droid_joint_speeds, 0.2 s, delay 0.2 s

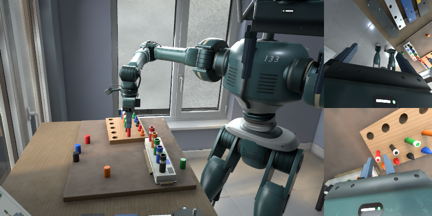R joints 100 83 -111 119 -95 80 -103, 356 -379 97, 0 0 -100, -66 -75 0, 31. L joints 138 27 -124 66 -49 101 -150, 508 225 423, 0 0 -100, 0 -100 0, 110. Torso joints 383. Base. Camera 950 371 509, -68 -65 -34, -70 71 4

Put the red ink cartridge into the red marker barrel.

[0.00, 0.00, 0.00, 0.00, 0.00, 0.00, 0.00, 0.72, 0.00, 0.00, 0.00, 0.00, 0.00, 0.00, 0.00, 0.00, 0.000, 0.000, 0.000, 0.00]
